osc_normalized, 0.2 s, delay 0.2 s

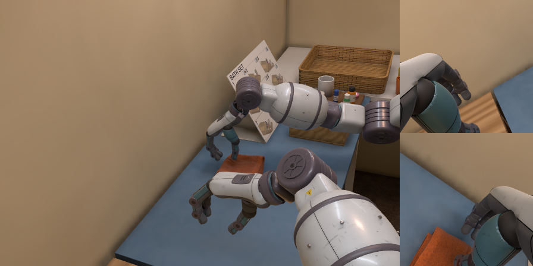R 825 -215 864, -15 1 -99, 99 0 -15, 38, tips 22 29 153, 30 87 154, 6 87 154. L 637 292 1054, 34 1 -94, -94 0 -34, 46, tips 21 -25 153, 30 -91 155, 6 -91 154. Camera 343 943 1693, 38 -77 -50, -91 -40 -8

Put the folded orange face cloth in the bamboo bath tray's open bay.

[-0.005, -0.001, -0.061, 0.000, 0.000, 0.000, 0.46, 0.000, -0.015, -0.001, 0.000, 0.011, -0.006, 0.000, -0.006, -0.003, 0.000, 0.000, 0.000, 0.000, 0.000, 0.000, 0.22, 0.000, 0.000, 0.000, 0.000, 0.000, 0.000, 0.000, 0.000, 0.000]
